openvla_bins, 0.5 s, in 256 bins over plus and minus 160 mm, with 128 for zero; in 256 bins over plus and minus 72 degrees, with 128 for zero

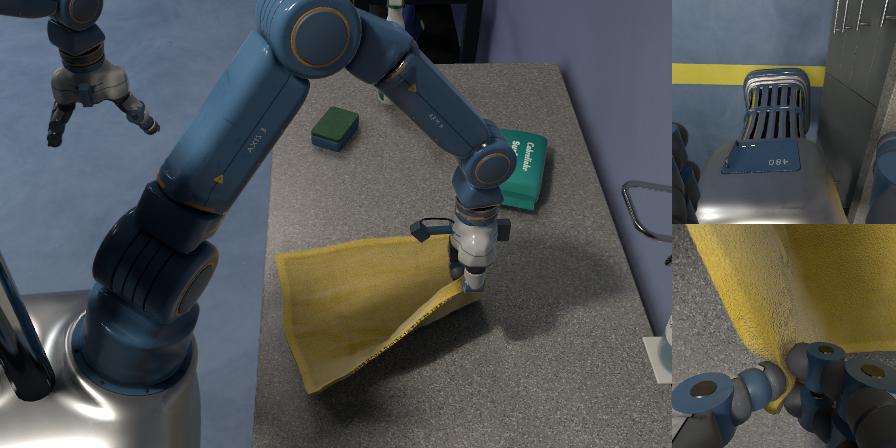R 195 75 1201, 2 76 64, -1 -64 76, 0, tips 0 -10 112, 15 11 114, -15 10 114. L -358 -149 1247, 1 70 71, 100 -8 6, 115, tips 0 72 116, 15 -71 117, -15 -71 117. Camera 1036, -1 -71 -71

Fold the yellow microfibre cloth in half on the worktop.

119 86 205 106 126 125 0 128 128 128 128 128 128 128 128 128 128 128 128 128 128 128 255 128 128 128 128 128 128 128 128 128
